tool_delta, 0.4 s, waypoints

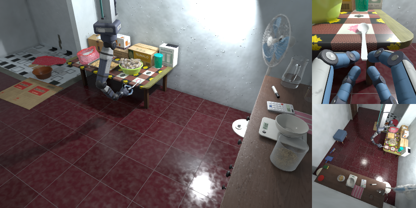R -252 1175 1897, 51 12 85, 56 70 -44, 24, tips 0 -21 147, 19 0 147, 0 19 147, -19 0 147. Base. Camera 1172, 1 59 81, 100 -2 0

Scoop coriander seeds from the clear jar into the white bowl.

R501498535500500500497t500502500i499500500m500499500r501500500 B500500500
